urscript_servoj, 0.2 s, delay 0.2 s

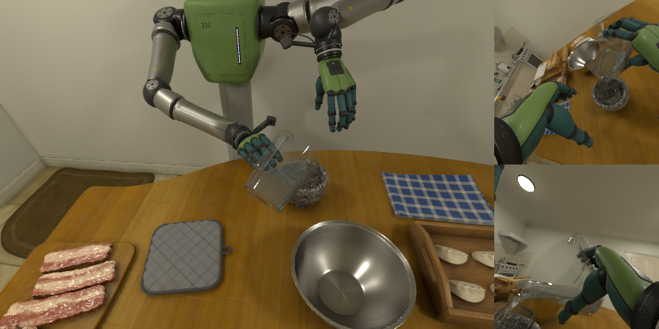R joints 68 -7 -93 62 -54 -47 138, 657 278 180, 69 65 -33, 43 0 90, 96, tips 15 -23 116, 21 106 124, 4 102 125, -12 99 121, -27 98 106. L joints -21 109 25 124 71 -68 72, 476 382 219, 1 0 -100, -92 -39 -1, 96, tips 15 9 124, 21 -103 125, 4 -102 125, -13 -103 122, -27 -101 104. Camera 1100 329 587, -73 -20 -66, -21 98 -7
servoj([1.1783, -0.1259, -1.6152, 1.0884, -0.9410, -0.8181, 2.4149]) # right
rq_move(0) # right
set_thumb([0.015, -0.023, 0.116]) # right
set_index([0.021, 0.106, 0.124]) # right
set_middle([0.004, 0.102, 0.125]) # right
set_ring([-0.012, 0.099, 0.121]) # right
set_little([-0.027, 0.098, 0.106]) # right
servoj([-0.3627, 1.9024, 0.4427, 2.1644, 1.2378, -1.1938, 1.2636]) # left
rq_move(0) # left
set_thumb([0.015, 0.009, 0.124]) # left
set_index([0.021, -0.103, 0.125]) # left
set_middle([0.004, -0.102, 0.125]) # left
set_ring([-0.013, -0.103, 0.122]) # left
set_little([-0.027, -0.101, 0.104]) # left

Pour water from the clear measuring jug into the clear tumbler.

servoj([1.1788, -0.1249, -1.6146, 1.0910, -0.9407, -0.8190, 2.4133]) # right
set_thumb([0.016, 0.006, 0.125]) # right
set_index([0.021, 0.089, 0.128]) # right
set_middle([0.005, 0.086, 0.125]) # right
set_ring([-0.012, 0.092, 0.122]) # right
set_thumb([0.015, 0.008, 0.124]) # left
set_middle([0.004, -0.103, 0.125]) # left
set_ring([-0.013, -0.104, 0.122]) # left
set_little([-0.028, -0.102, 0.103]) # left
